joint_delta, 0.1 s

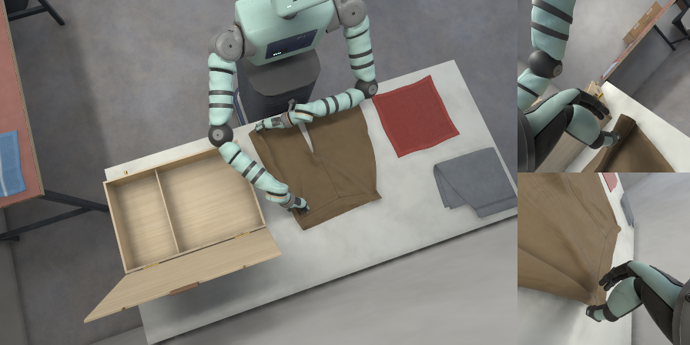R joints 70 39 -58 60 98 -55 -37, 669 -152 853, 31 -15 -94, 32 95 -5, 39, tips 13 14 105, 18 65 105, 4 65 105. L joints 55 20 -68 106 72 -43 0, 304 -173 863, -4 -42 -91, 8 90 -42, 33, tips 13 -17 104, 18 -62 105, 3 -62 105. Torso joints 235. Base. Camera 744 -350 2243, -19 7 -98, 32 95 1

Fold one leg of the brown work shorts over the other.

R499499500499498502496499t500500500i500500500m500500500 L501494497495498499501501t500500500i500499501m500501500 B500500500
